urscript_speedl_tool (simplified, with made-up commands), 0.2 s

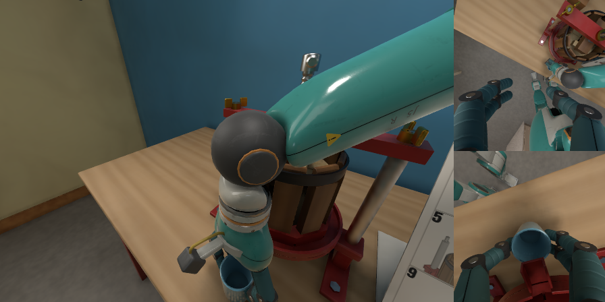R 20 306 139, 0 100 0, -59 0 81, 42, tips 0 -29 145, 12 31 147, -12 29 146. L -120 -76 200, 1 100 0, 97 -1 -24, 54, tips 0 36 145, 12 -35 147, -12 -35 146. Base. Head 0 28. Camera 345, 0 47 88, 100 0 0

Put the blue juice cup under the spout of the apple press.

right: speedl(in_tool([-0.016, 0.004, 0.011, 0.00, 0.00, 0.00]), a=5)
right: rq_move(200)
right: set_thumb([0.000, 0.000, 0.000])
right: set_index([0.000, 0.000, 0.000])
right: set_middle([0.000, 0.000, 0.000])
left: speedl(in_tool([0.000, 0.000, 0.000, 0.00, 0.00, 0.00]), a=5)
left: rq_move(146)
left: set_thumb([0.000, 0.000, 0.000])
left: set_index([0.000, 0.000, 0.000])
left: set_middle([0.000, 0.000, 0.000])
set_base([0.000, 0.000, 0.00])
set_head([0.00, 0.00])
